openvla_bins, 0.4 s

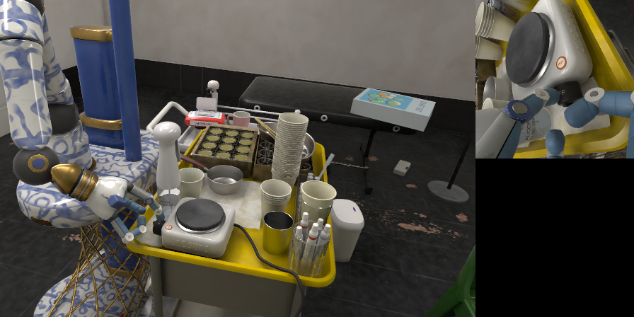R -176 128 726, 75 46 47, -61 75 24, 11, tips 0 -3 148, 17 10 108, -16 10 109. Camera 1425, 6 -88 -48

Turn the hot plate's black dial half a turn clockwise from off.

125 132 120 128 128 128 21 128 129 127 128 128 128 128 128 128
